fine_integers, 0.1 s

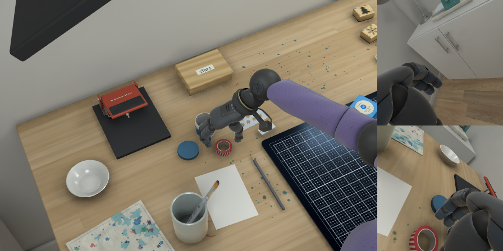R 507 -546 800, 0 0 -100, 92 38 0, 56, tips 17 5 106, 26 76 106, 7 76 106. L 563 392 921, 0 0 -100, -100 0 0, 83, tips 17 11 104, 26 -92 107, 7 -92 107. Camera 266 194 1926, 24 -54 -81, -94 -34 -6
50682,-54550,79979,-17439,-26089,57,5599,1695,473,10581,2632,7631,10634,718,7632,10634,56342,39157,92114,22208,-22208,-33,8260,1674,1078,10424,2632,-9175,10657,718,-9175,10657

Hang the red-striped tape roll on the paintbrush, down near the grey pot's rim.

50659,-54563,78109,-17450,-26105,63,4478,1695,1373,10581,2632,6931,10634,718,7232,10634,56318,39155,92112,22211,-22211,-14,8260,1674,1078,10424,2632,-9175,10657,718,-9175,10657
